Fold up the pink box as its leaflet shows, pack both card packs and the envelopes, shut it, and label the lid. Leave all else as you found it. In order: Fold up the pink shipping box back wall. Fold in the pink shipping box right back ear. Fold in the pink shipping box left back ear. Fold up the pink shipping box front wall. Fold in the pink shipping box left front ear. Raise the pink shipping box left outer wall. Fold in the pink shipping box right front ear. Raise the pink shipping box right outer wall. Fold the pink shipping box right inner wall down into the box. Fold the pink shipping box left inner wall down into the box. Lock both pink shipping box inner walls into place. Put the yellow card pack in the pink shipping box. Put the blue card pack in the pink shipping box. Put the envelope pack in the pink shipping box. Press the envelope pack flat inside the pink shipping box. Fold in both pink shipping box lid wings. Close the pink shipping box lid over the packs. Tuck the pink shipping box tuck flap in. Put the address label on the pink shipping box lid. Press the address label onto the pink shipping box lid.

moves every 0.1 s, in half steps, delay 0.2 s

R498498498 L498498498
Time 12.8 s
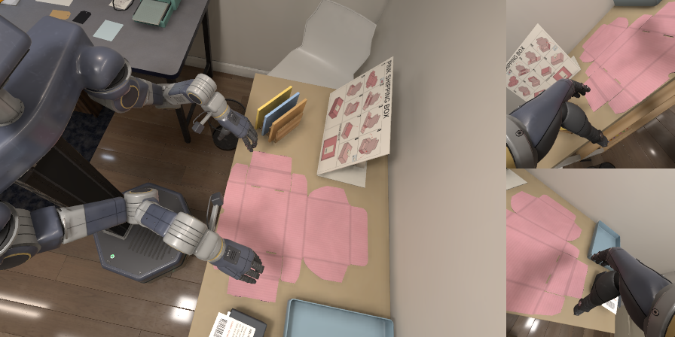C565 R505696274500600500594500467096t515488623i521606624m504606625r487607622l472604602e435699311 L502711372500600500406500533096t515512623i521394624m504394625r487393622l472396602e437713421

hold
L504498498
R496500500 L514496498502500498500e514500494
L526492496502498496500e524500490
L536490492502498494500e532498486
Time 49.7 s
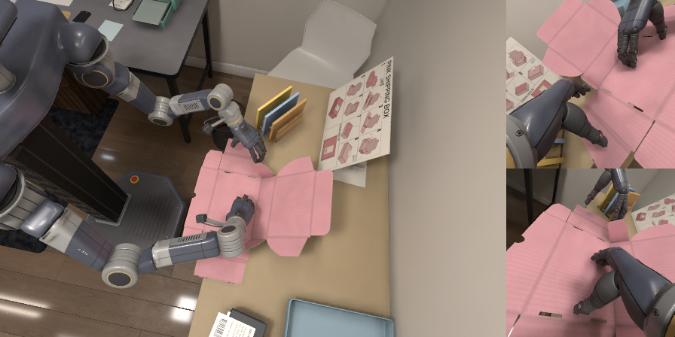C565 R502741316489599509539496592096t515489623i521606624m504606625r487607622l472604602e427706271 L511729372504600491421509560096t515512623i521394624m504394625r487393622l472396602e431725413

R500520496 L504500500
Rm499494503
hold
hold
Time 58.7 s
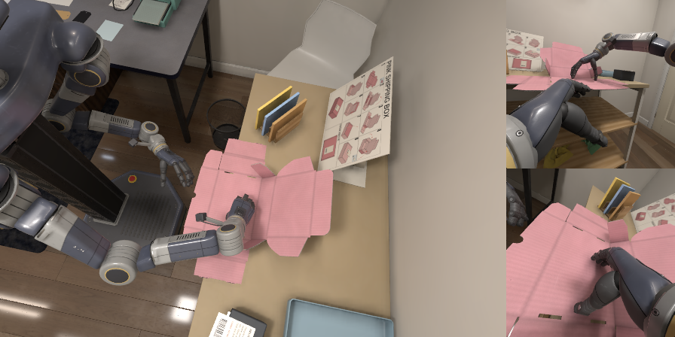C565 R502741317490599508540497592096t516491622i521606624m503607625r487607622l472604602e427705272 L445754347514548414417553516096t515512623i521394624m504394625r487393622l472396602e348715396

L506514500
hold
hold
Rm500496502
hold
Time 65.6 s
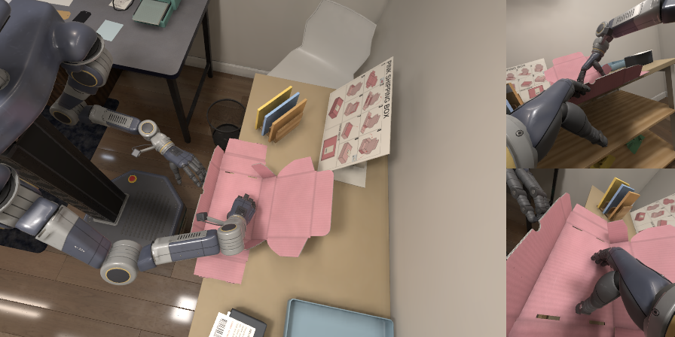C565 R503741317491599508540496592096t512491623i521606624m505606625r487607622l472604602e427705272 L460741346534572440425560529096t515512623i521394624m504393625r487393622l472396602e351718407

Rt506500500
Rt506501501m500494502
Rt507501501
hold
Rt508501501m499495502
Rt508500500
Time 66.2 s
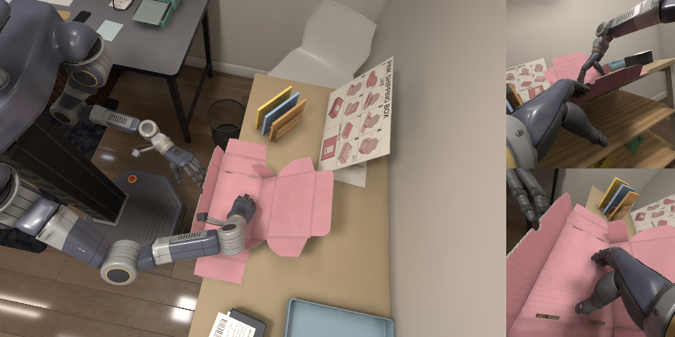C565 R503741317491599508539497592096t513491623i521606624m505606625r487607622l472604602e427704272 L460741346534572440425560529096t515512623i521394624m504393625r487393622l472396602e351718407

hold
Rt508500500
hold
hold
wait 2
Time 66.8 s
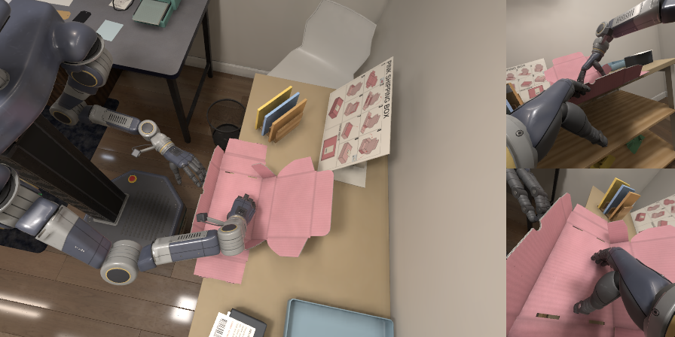C565 R503741317491599508539496592096t517490623i521606624m504606625r487607622l472604602e427705272 L460741346534572440425560529096t515512623i521394624m504393625r487393622l472396602e351718407

Rm499495501
Rt504502500
hold
Rt504502501
Rt503502501m499495502 L500490516498500498500
L501468550496500496500
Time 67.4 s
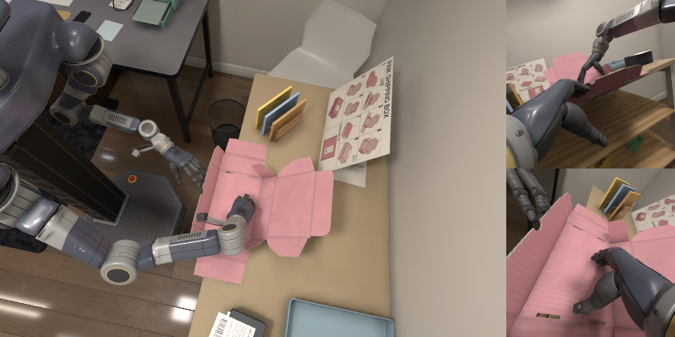C565 R502741317491599508539497592096t517490623i521606624m504607625r487607622l472604602e427704273 L460741346534572440425560529096t515512623i521394624m504393625r487393622l472396602e351718407

Rm499495503 L505452574496502494500
L515448582496502494500
Rt503502500 L535458576496502496500
Rt502501500m500495502 L561472565498502496500
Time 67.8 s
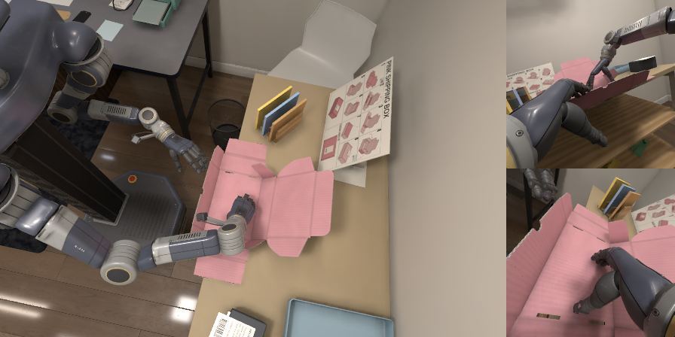C565 R502741317491599508539496592096t516490623i521606624m504607625r487607622l472604602e427705272 L461732360536569437428564528096t515512623i521394624m504393625r487393622l472396602e349717407

Rm500495502 L579484559498500496500
L585488555
L579498541500500498500
Rm500495502 L564518511500500498500
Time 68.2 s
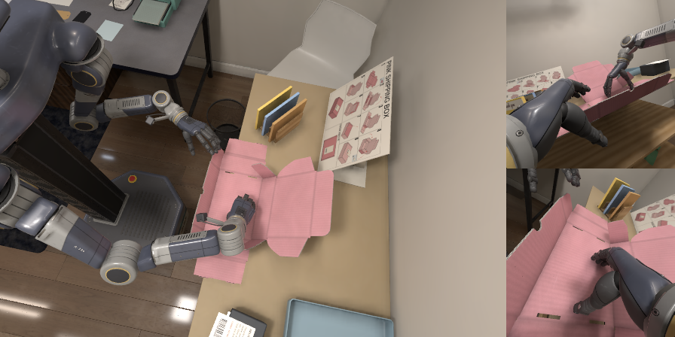C565 R502741317491599508539496592096t516490623i521606624m504606625r487607622l472604602e427705272 L477727374538567436430566527096t515512623i521394624m504393625r487393622l472396602e367727404

L554532491
Rt501502500 L550536483
L556520483
L566490483502498502500
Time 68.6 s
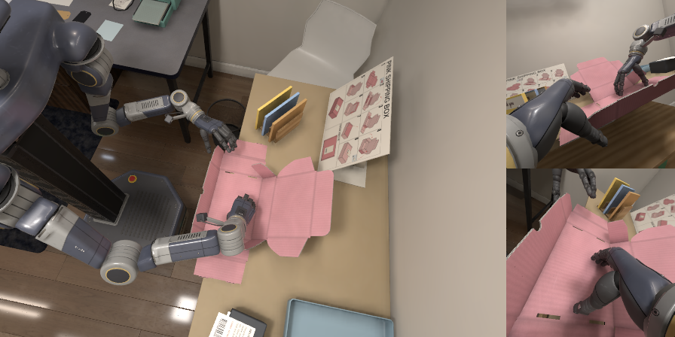C565 R502741317491599508539496592096t517490623i521606624m504606625r487607622l472604602e427705272 L490732374538566435431567527096t515512623i521394624m504393625r487393622l472396602e380731403

L572468475504498504500
Rt500502501 L567464459508496504500
L555470441512492506500
L535480424518488506500
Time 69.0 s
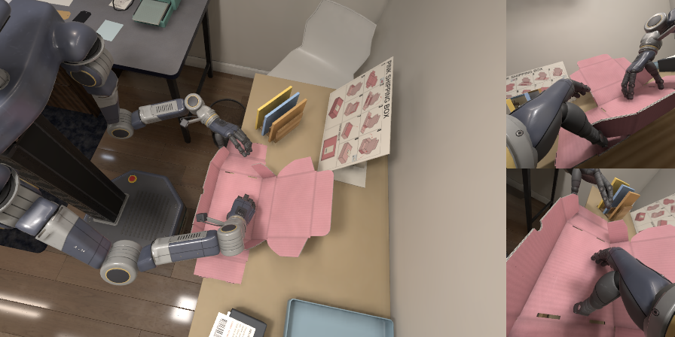C565 R502741317491599508539496592096t517490622i521606624m504606625r487607622l472604602e427705272 L504728368537569438429564528096t515513623i521394624m504393625r487393622l472396602e395733402

L511490414524484504500
Rt499502500 L489502412528482504500t501498501
L471512420530482506500t501497501
L459522435530484508500
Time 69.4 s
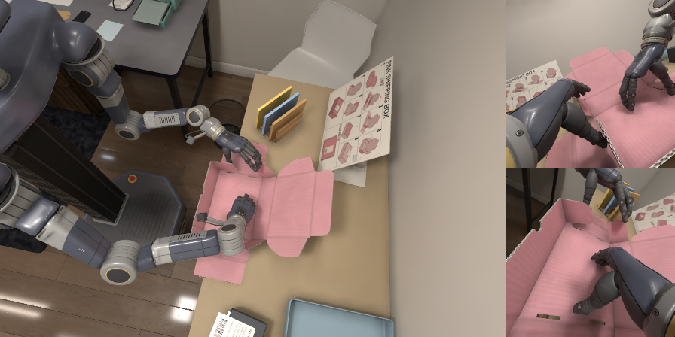C565 R502741317491599508540496592096t516490623i521606624m504606625r487607622l472604602e427705272 L508726351540580455423556531096t514513623i521394624m504393625r487393622l472396602e401733401

L463522456526486508500t502498501
L482514482t502500500
L504500506500498498500t502501500
Rt499502501 L526488530492504492500
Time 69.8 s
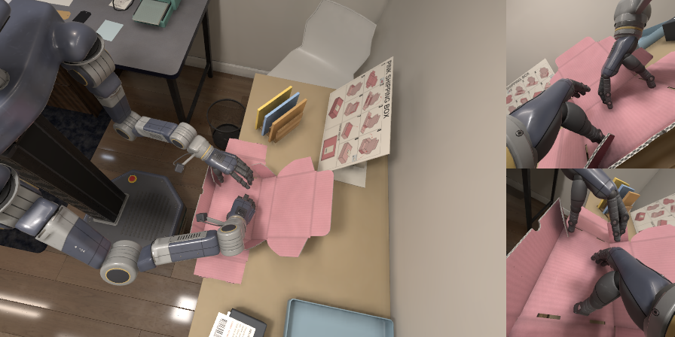C565 R502741317491599508540496592096t516490622i521606624m504607625r487607622l472604602e427705272 L501729341539588473418547533096t515510624i521394624m504393625r487393622l472396602e401733401

Rt498502501 L537480548488508488500t501502499
L531482558486510486500
L521490564486510488500t499502499
L513494568486510488500t499501500
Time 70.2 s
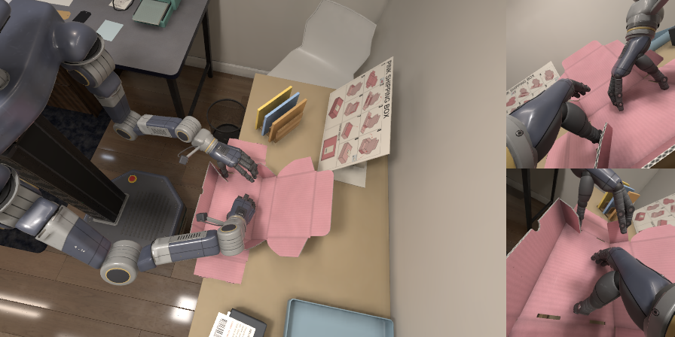C565 R502741317491599508540496592096t516490623i521606624m504606625r487607622l472604602e427705272 L507726350544582464424556533096t516511623i521394624m504393625r487393622l472396602e400733402

L495500570490508488500
L467508574494504488500
L447512579498500486500
Rt498502500 L441516581500500484500
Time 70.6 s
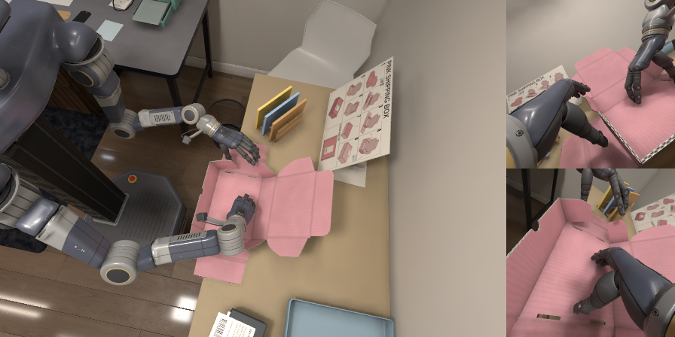C565 R502741317491599508540496592096t516490623i521606624m504606625r487607622l472604602e427705272 L505726366549575455431565532096t515512623i521394624m504393625r487393622l472396602e392733403

Rm500496502 L455526579500500486500
Rt498502500 L483546576500498486500
Rt498503500 L507568560500498488500
Rt498503501 L518586528
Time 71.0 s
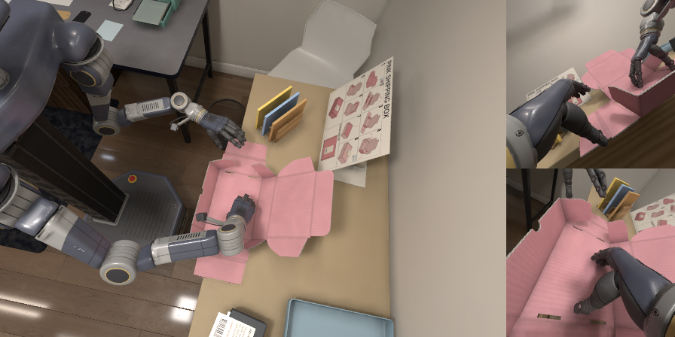C565 R502741317491599508540496592096t516490623i521606624m504607625r487607622l472604602e427705272 L496731383558568456438572531096t515512623i521394624m504393625r487393622l472396602e378731403

L520578506502500498500
Rm500495502 L512540498
hold
Rt498503500 L500500498
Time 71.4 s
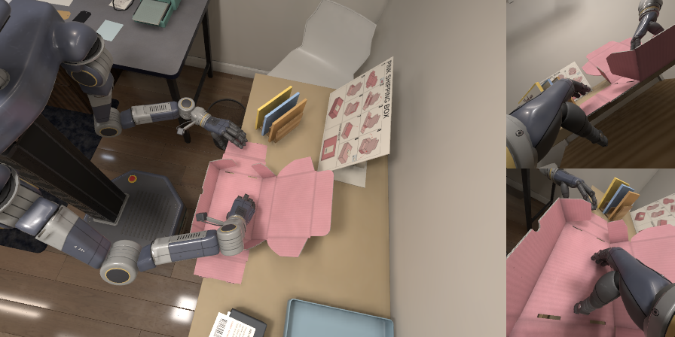C565 R502741317491599508540496592096t516490623i521606624m504606625r487607622l472604602e427705272 L499746387560567456441574531096t515512623i521394624m504393625r487393622l472396602e381732403

Rt498502500
hold
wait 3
L522494496
L540482493
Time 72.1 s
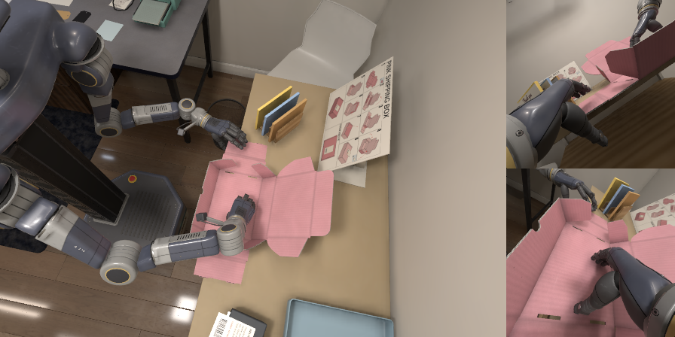C565 R502741317491599508540496592096t516490623i521606624m504606625r487607622l472604602e427705272 L499746387560567456441574531096t515512623i521394624m504393625r487393622l472396602e380732403

Rm501495502 L532456498498502502500
Rt497502501 L514432504496504504500
L504420502496506506500
Rt497503501 L502420492496506508500
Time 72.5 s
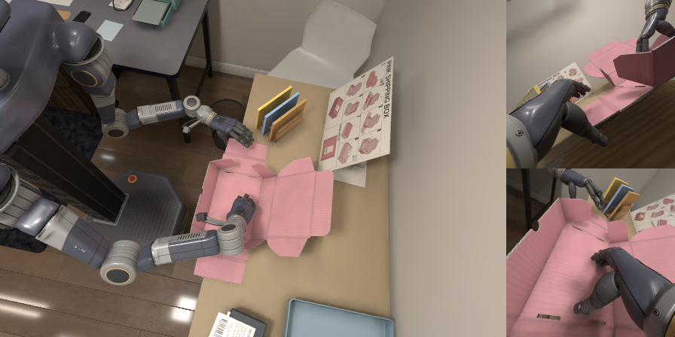C565 R502741317491599508540496592096t516490623i521606624m504606625r487607622l472604602e427705272 L505736387559567454440574531096t516513623i521394624m504393625r487393622l472396602e388733402

Rt497502500 L502422480496506508500t499499500
Rm501496502 L502424470496504508500
L501432456496504508500
L499440444496504510500
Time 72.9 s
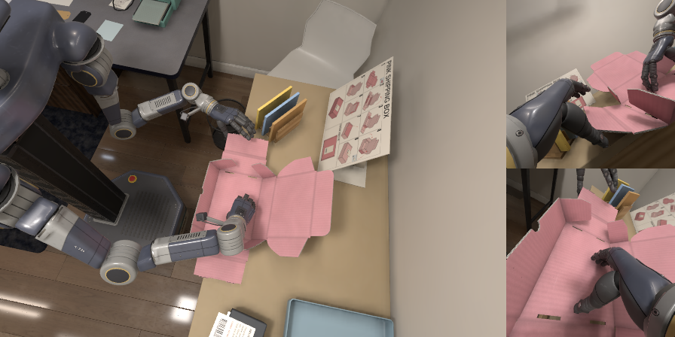C565 R502741317491599508540496592096t516490623i521606624m504606625r487607622l472604602e427705272 L505719383553569450437571531096t515514622i521394624m504393625r487393622l472396602e395733402

Rt497502500 L499448438496502512500t499497501
L499456432496500514500t499496501
Rm500496502 L501468426496498516500
L503480422496498516500t501497501
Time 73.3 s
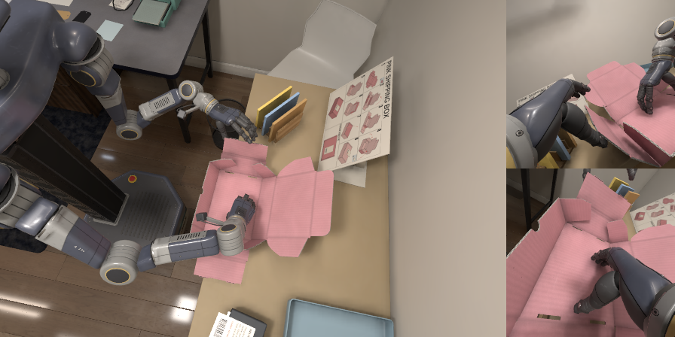C565 R502741317491599508540496591096t516490623i521606624m504606625r487607622l472604602e427705272 L504707370546572448431566531096t514513623i521394624m504393625r487393622l472396602e402733401

L505498420498498518500t502498501
L505516420502496522500t503498501
L505530424504492524500
L503538432504492522500
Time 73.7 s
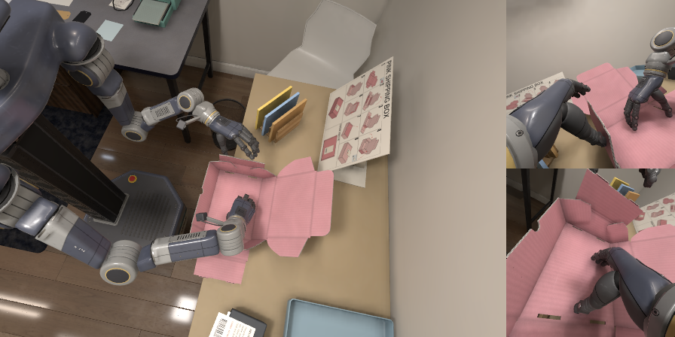C565 R502741317491599508540496592096t516490623i521606624m504607625r487607622l472604602e427705272 L505706353536577448422556529096t513512623i521394624m504393625r487393622l472396602e409732398

Rt496502500 L501528458502494512500t503498500
L502508492500498500500
L499488538498502488500t505496501
L497472578496506478500t505495501
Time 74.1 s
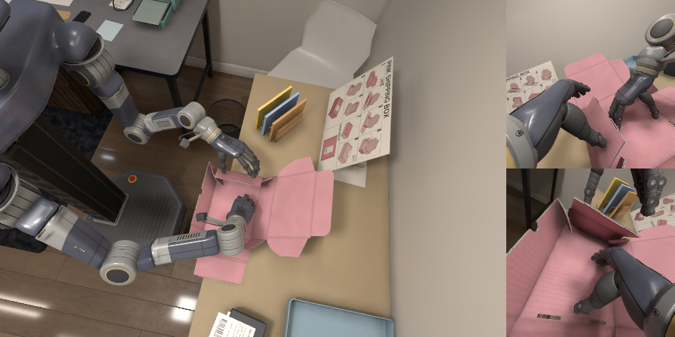C565 R502741317491599508540496592096t516490623i521606624m504607625r487607622l472604602e427705272 L505711344530582451416547527096t513513622i521394624m504393625r487393622l472396602e411731396

L497474598496508472500t503496501
L499488600498506474500t502498501
Rt496503500 L503512590504504486500t501499500
L509530578510502500500t499503500
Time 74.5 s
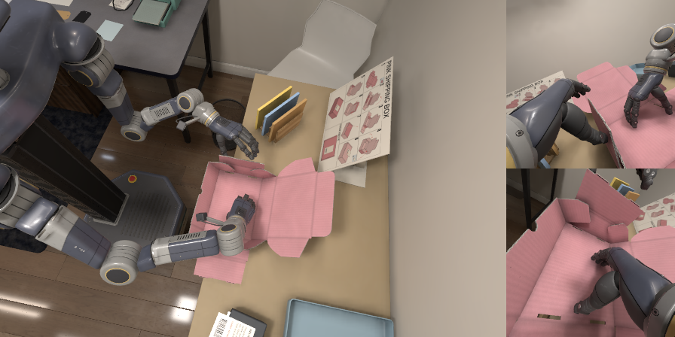C565 R502741317491599508540496592096t515490623i521606624m504607625r487607622l472604602e427705272 L504706363542574448427562530096t518507624i521394624m504393625r487393622l472396602e405733400

L515540558516500516500t497505499
Rt497503501 L519542540518500524500
Rm501495501 L512528522512500518500
hold
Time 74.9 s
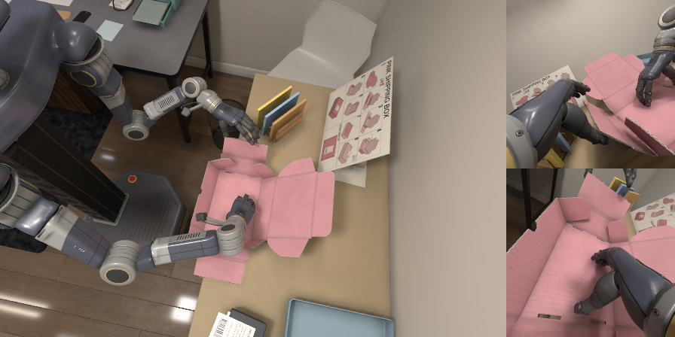C565 R502741317491599508540496592096t515490623i521606624m504607625r487607622l472604602e427705272 L507714377535582455423553537096t516511623i521394624m504393625r487393622l472396602e409732401

hold
Rt496503500
Rm500496502
hold
L500500496
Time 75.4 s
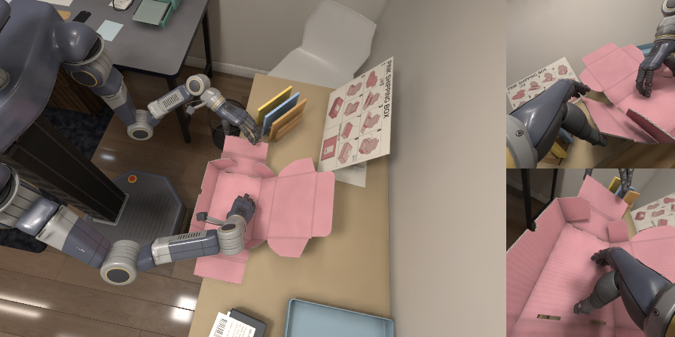C565 R502741317490599508540497592096t516490623i521606624m504607624r487607622l472604602e427705272 L507715378533584457422550537096t515512623i521394624m504393625r487393622l472396602e411732401

hold
Rm500495503
hold
Rt496503501
hold
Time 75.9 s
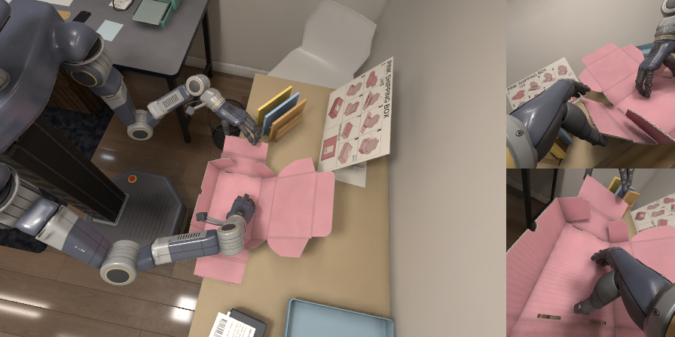C565 R502741317491599508540496592096t515490623i521606624m504607625r487607622l472604602e427705272 L507715377533584457422550537096t515512623i521394624m504393625r487393622l472396602e411732401

hold
Rt496502500m501495502
hold
L490496500
L454480507502498502500
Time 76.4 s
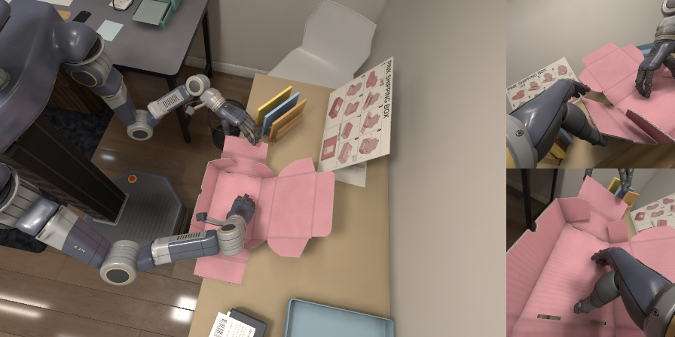C565 R502741317491599508540496592096t515490623i521606624m504606625r487607622l472604602e427705272 L507715377533584457422550537096t515512623i521394624m504393625r487393622l472396602e411732401

L426470503506496506500
L424480473514494514500
L431498443520492520500
Rt496502500 L439506431524490522500
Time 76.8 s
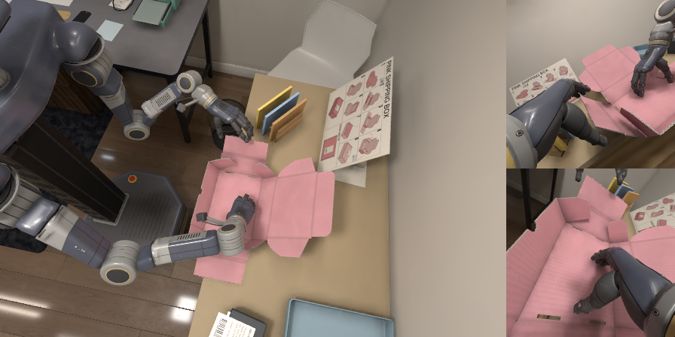C565 R502741317491599508540496591096t516490623i521606624m504606625r487607622l472604602e427705272 L496711378531586461420546537096t515512623i521394624m504393625r487393622l472396602e405733401

L445510427524490524500
L453512421524488524500
L461516415522484520500
L473522406518482516500
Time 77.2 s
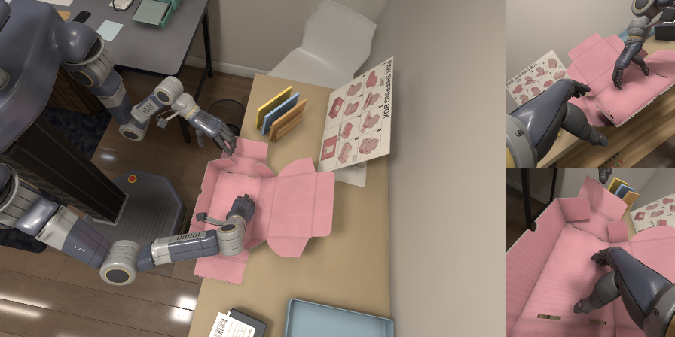C565 R502741317491599508540496591096t515491623i521606624m504606625r487607622l472604602e427705272 L482713363518596479411525537096t515512623i521394624m504393625r487393622l472396602e408732399

Rm500495502 L485528402516480512500
L491528400514478510500
L493524414512480508500
L497514452
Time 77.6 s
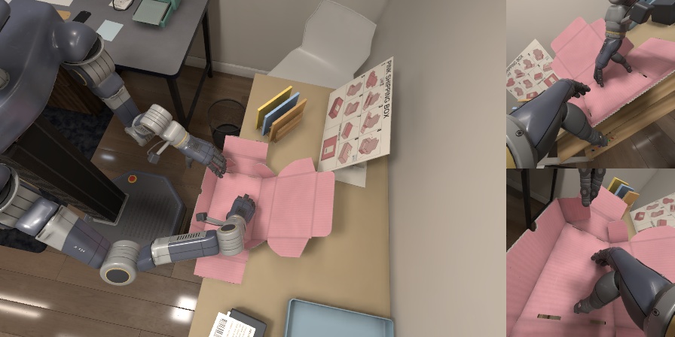C565 R502741317491599508540496591096t516491623i521606624m504607625r487607622l472604602e427705272 L476718343509599494404510526096t515512623i521394624m504393625r487393622l472396602e417729390

hold
hold
hold
hold
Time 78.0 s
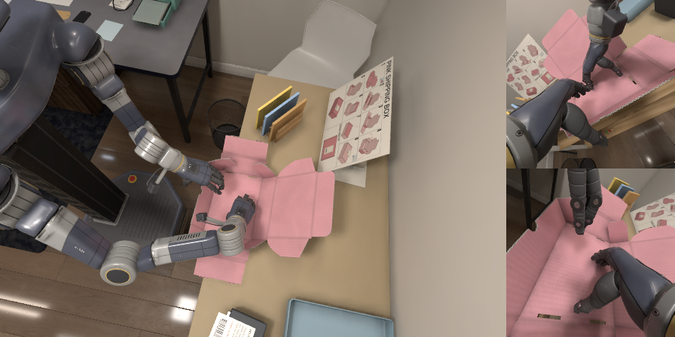C565 R502741317491599508540496592096t516491623i521606624m504607625r487607622l472604602e427705272 L475720334507600499402507520096t515512623i521394624m504393625r487393622l472396602e419728386

hold
Rt496502499 L502502502
hold
hold
Rt497503500
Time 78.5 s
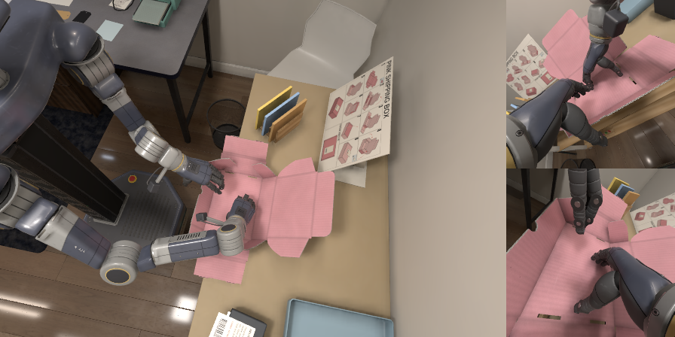C565 R502741317491599508540496592096t516491623i521606624m504607625r487607622l472604602e426705272 L475721334507600499402507520096t515512623i521394624m504393625r487393622l472396602e419728386

Rt497502500m501494502
Rt496502500
Rt497502500
hold
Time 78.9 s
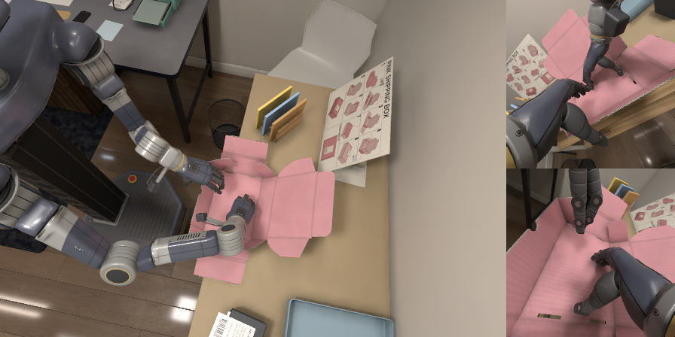C565 R502741317491599508540496592096t516490622i521606624m504607625r487607622l472604602e427705272 L475721334507600498402507520096t515512623i521394624m504393625r487393622l472396602e419728386

hold
hold
hold
Rm500493502
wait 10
Rm500492503
hold
hold
Rm499492502
hold
hold
hold
hold
hold
hold
Rm500492503
hold
hold
hold
Rm500492502
hold
hold
hold
hold
hold
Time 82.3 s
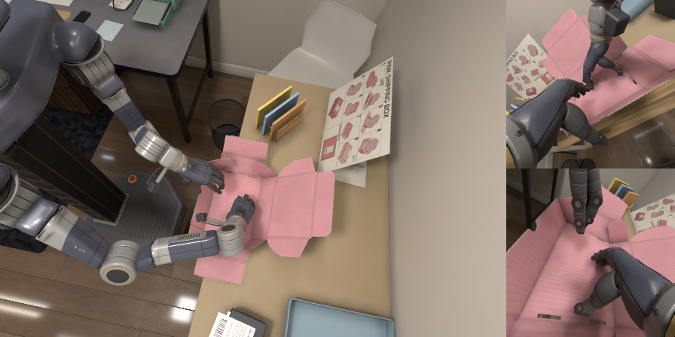C565 R502741317491599508540496592096t516490622i521606624m504607625r487607622l472604602e427705272 L475721334507600498402507520096t515512623i521394624m504393625r487393622l472396602e419728386

Rm501491502
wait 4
L504534500
L508568500
Rm500491502 L512574500
L514566498
L512558498
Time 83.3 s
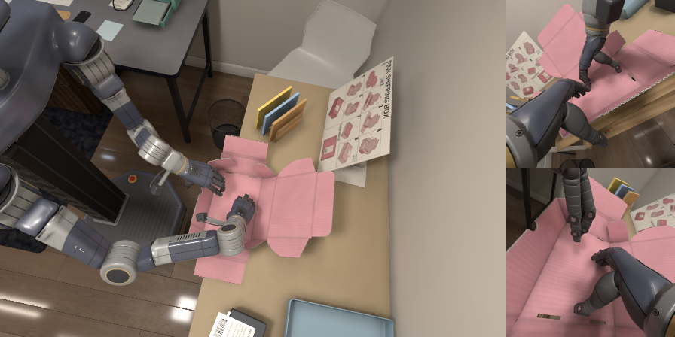C565 R502741317491599508540496592096t516490622i521606624m504607625r487607622l472604602e427705272 L476730334507600499402507520096t515512623i521394624m504393625r487393622l472396602e413730391

Rt497503501 L508548498
L504538500
R492524496 L502532502500502500500
R492486496 L502526508502514504500
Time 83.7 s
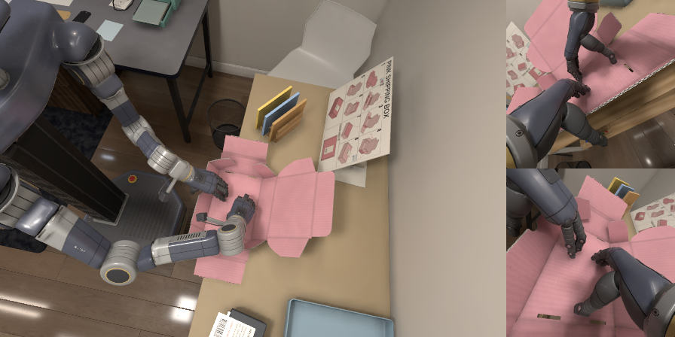C565 R502741317491599508540496592096t516489622i521606624m504606625r487607622l472604602e427705272 L479741333507600499402507520096t515512623i521394624m504393625r487393622l472396602e409732395

R494440496 L504522516504530510500
R498400494500502502500t501498501m500498501 L504518520504536514500m501499502
R492394490502506500500t502496500m500506499e510470476 L504518522506538516500
R474418478508516496500m500507498 L502518522506538516500m501499503
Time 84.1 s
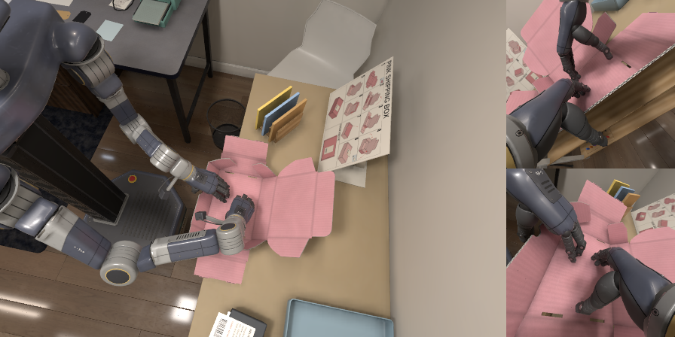C565 R501732316489599507540498592095t513492623i521606624m504598627r487607622l472604602e429702271 L480742335509600497406509534096t515512623i522394624m504394623r487393622l472396602e407732398

R460450467514526492500t501498500 L502518520506538516500m500499503
R451478461516530490500m500503499 L502518518508538514500
R451492459516532490500 L502518516508536514500
R451498461516532490500 L500520512508522514500
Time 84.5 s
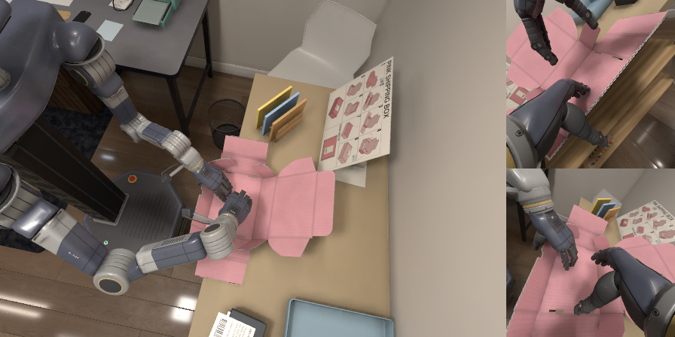C565 R495717311495599516552489584096t515488623i521606624m504605625r487607622l472604602e419707265 L481741339504600498419505558096t515512623i521394624m504392625r487393622l472396602e408732398

R451500461516532490500
R451498461516530490500 L496522502506504510500m502502503
R453498463518530490500 Lm502503503
R456504465518530490500 L494522502
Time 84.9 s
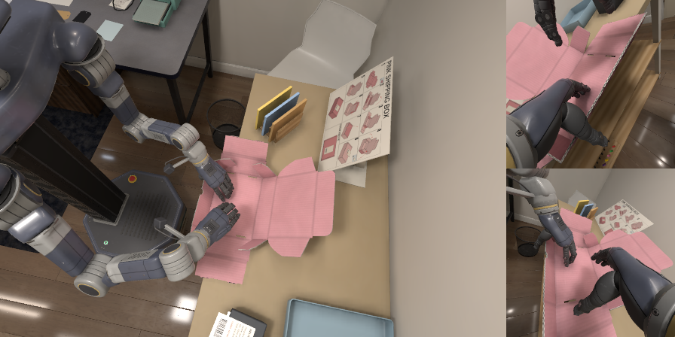C565 R485716303509596527570474567096t515488623i521606624m504606625r487607622l472604602e401720267 L482741341503600499427503568096t515512623i521394624m503392625r487393622l472396602e410732398

R458508465516530490500
R464512466518528488500 Lm502503502
R468518470518526486500
R474526476520526486500 Lm502504501
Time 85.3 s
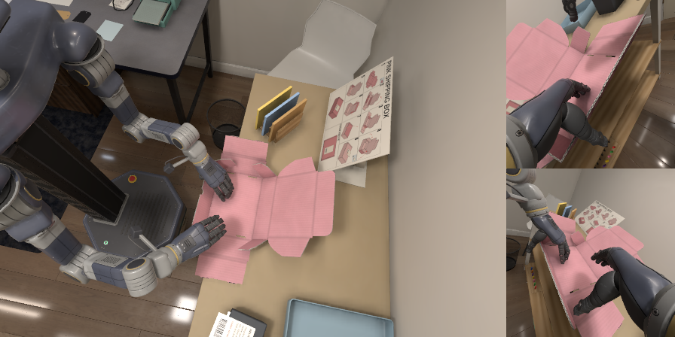C565 R476716295525590536580460545096t515488623i521606624m504606625r487607622l472604602e384730280 L482741341503600498427503568096t515512623i521394624m503392626r487393622l472396602e410732398

R478532478520526484500 Lt500500499
R482536480520526482500 Lm502505501
R484536482520524482500
R486538482520524484500 Lt499498501
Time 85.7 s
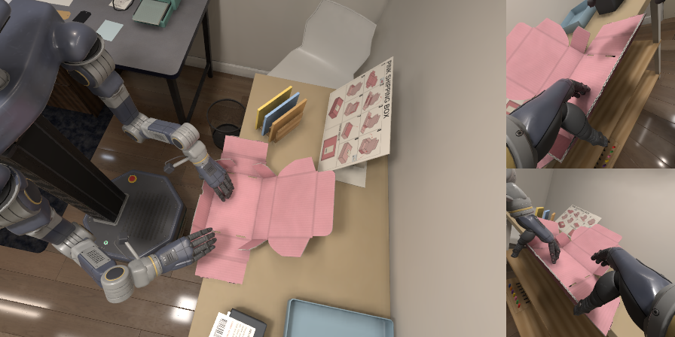C565 R471722289544580542581445521096t515488623i521606624m504606625r487607622l472604602e372733300 L482741341503600498427503568096t516512622i521394624m504392625r487393622l472396602e410732398

R486536482518522484500 Lt500496501m502506502
R490524488512514490500 Lt500495501
R498508496 Lt500496501m502507502
hold
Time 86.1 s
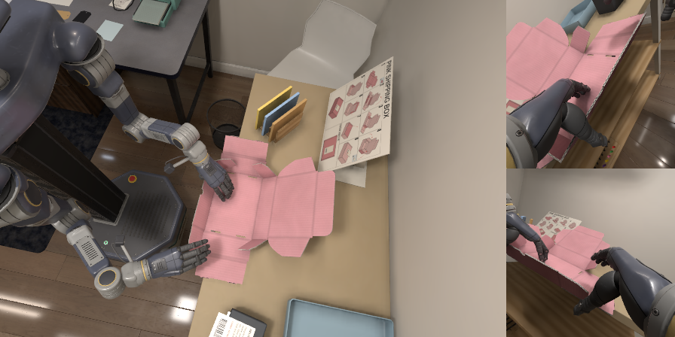C565 R468729286560567544575433499096t515488623i521606624m504606625r487607622l472604602e367731315 L482741341503600498427503568096t515509623i521394624m504392625r487393622l472396602e410732398

Lm502508503
hold
hold
Lm502508503
R502502500 Lm502509503
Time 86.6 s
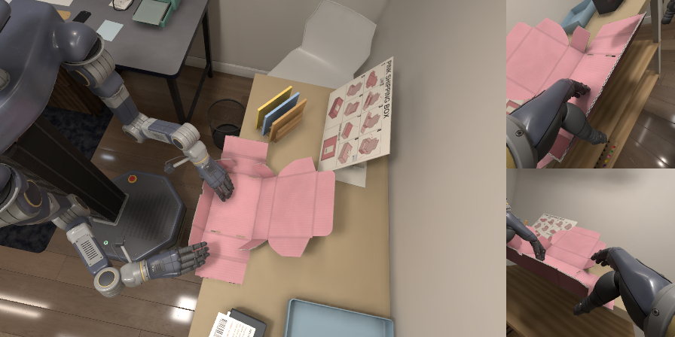C565 R468729286561566544574433498096t515488623i521606624m504606625r487607622l472604602e367731315 L482741341503600498427503568096t516507624i521394624m504392625r487393622l472396602e410732398

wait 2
Lm502509503
Lm502510503
hold
Lm502510502
hold
Lm502510502
hold
Lm502511502
hold
Lt501500500
Lm502511503
hold
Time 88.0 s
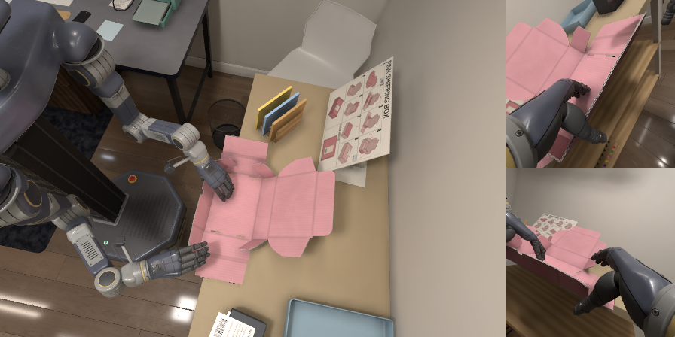C565 R468729286561566544574433498096t515488623i521606624m504606625r487607622l472604602e367732315 L482741341503600498427503568096t516507624i521394624m504393625r487393622l472396602e410732398

hold
hold
Lt499500500m502512503
hold
hold
hold
hold
Lm502512503
hold
hold
hold
Lm502513502
hold
hold
hold
Lm502513503
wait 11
Lm502514502
hold
hold
hold
hold
hold
Lm501514503
hold
hold
hold
Lm502514503
R516510508
R542530519500498500500
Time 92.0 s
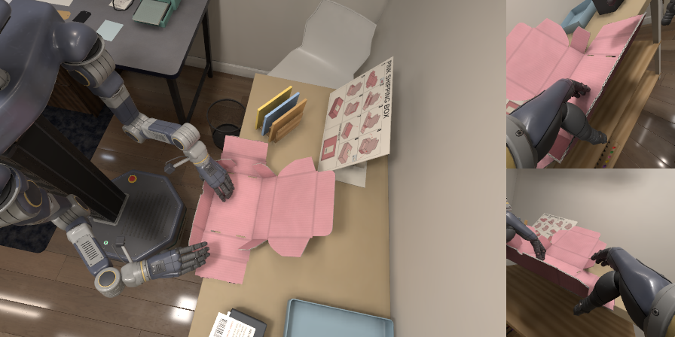C565 R468729286561566544574433498096t515488623i521606624m504606625r487607622l472604602e367732315 L483741341503600498427504568096t516507623i521394624m504393625r487393622l472396602e410732398

R562524517500498502500
R570492503500500506500
R574468499498500510500
R574464507496502514500
